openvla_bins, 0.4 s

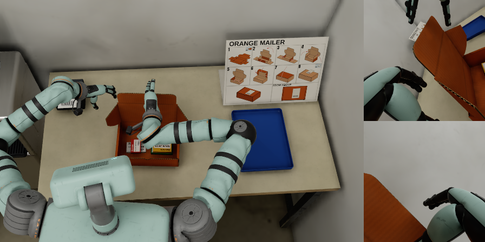R -111 -90 1476, -2 -24 97, 3 -97 -24, 81, tips 13 -11 103, 18 85 105, 3 90 105. L -285 -74 1545, 17 44 88, -81 57 -13, 66, tips 13 0 104, 18 -78 105, 3 -79 106. Base. Camera 1572, 3 -47 -88

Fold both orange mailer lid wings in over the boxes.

128 126 130 128 128 128 255 128 128 128 128 128 128 128 128 128 128 127 130 128 128 128 208 128 128 128 128 128 128 128 128 128 128 128 128
